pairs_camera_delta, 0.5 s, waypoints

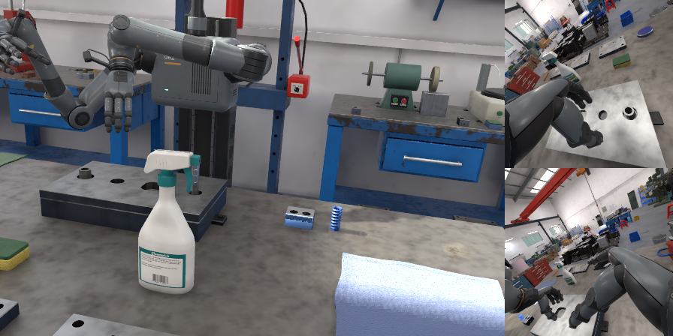R -583 -285 1213, 85 52 -10, -22 17 -96, 96, tips 17 -13 122, 29 106 123, 6 107 125, -18 107 121. L -359 -116 1189, -11 95 31, -27 -33 91, 60, tips 17 -8 123, 27 -85 124, 6 -85 124, -16 -85 121. Camera 507, 7 -94 -32

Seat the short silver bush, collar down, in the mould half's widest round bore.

done
